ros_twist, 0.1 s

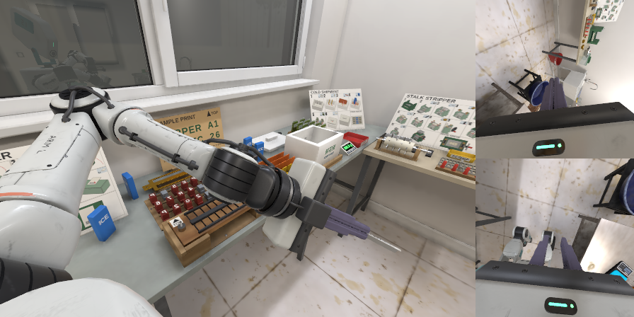R 319 -171 182, 0 0 -100, 1 -100 0, 32. L 456 72 224, 66 -55 -51, 61 -1 80, 0. Base. Head 43 28. Camera 137 62 495, 64 60 -48, 69 -73 0

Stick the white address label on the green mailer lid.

right_twist: {linear: {x: 0.000, y: 0.000, z: 0.000}, angular: {x: 0.00, y: 0.00, z: 0.00}}
right_gripper: {position: 0.032}
left_twist: {linear: {x: 0.000, y: 0.000, z: 0.000}, angular: {x: 0.00, y: 0.00, z: 0.00}}
left_gripper: {position: 0.000}
cmd_vel: {linear: {x: -0.246, y: 0.000}, angular: {z: -0.01}}
head: {pan: 0.00, tilt: 0.00}
